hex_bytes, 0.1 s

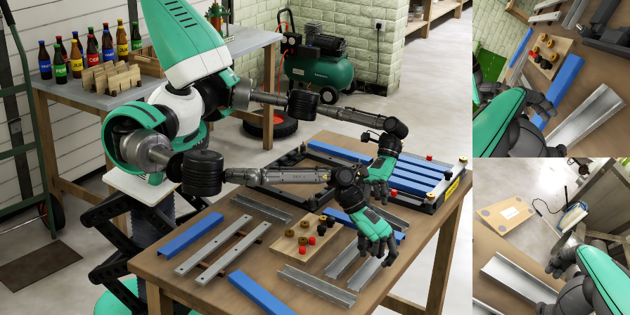R 338 896 1225, 0 100 0, 80 -1 -59, 44, tips 15 17 125, 24 76 126, 6 76 125, -10 40 67, -21 39 60. L 395 898 1472, 19 96 -23, 78 0 63, 44, tips 15 -17 124, 23 -76 126, 6 -76 125, -10 -40 66, -22 -39 60. Base. Camera 940, 0 45 89, 100 0 0

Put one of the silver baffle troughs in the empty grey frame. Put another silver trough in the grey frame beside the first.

7FE7F882C8008008008AF80080080080080080080080080080080080080080080080E80B82D8008008008B3800800800800800800800800800800800800800800800800800800
